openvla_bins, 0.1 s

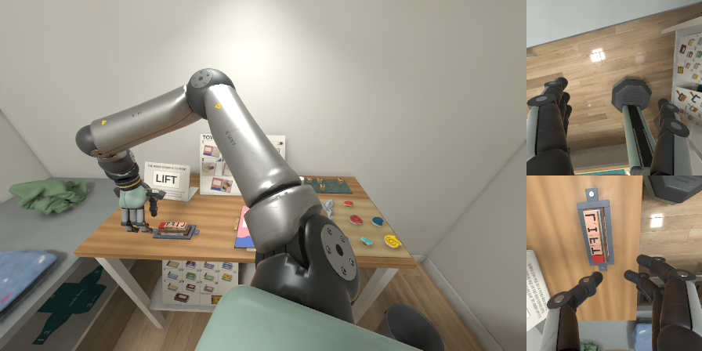R -390 148 601, -1 82 58, -3 57 -82, 31, tips 0 -26 145, 23 41 147, 0 22 146, -23 41 147. L -561 357 4, 0 84 55, 32 -52 79, 126, tips 0 76 145, 23 -74 147, 0 -74 147, -23 -74 147. Base. Head -71 33. Camera 567, 0 -84 -55

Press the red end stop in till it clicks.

128 124 120 128 128 128 63 128 128 128 128 128 128 128 128 128 128 128 128 128 128 128 128 128 128 255 128 128 128 128 128 128 128 128 128 128 128 128 128 128 128 128 128
